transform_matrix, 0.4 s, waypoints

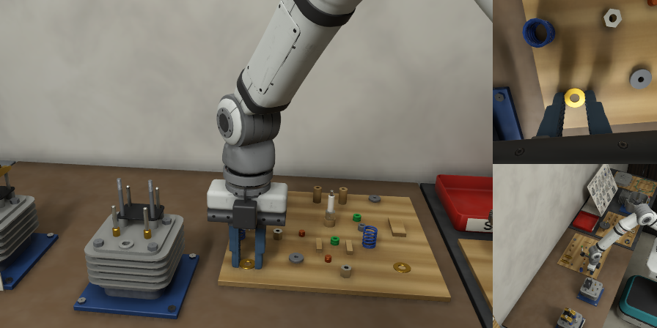R 488 363 21, 0 0 -100, 1 -100 0, 23. Base. Camera -137 285 450, 91 12 -40, 13 -99 0
matrix: 1.000 0.007 -0.001 0.488 0.007 -1.000 0.002 0.363 -0.001 -0.002 -1.000 0.021; gripper: 0.023
base: 0.000 0.000 0.000

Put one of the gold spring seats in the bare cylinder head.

matrix: 1.000 0.000 0.000 0.487 0.000 -1.000 0.000 0.364 0.000 0.000 -1.000 0.034; gripper: 0.014
base: 0.001 0.000 0.000
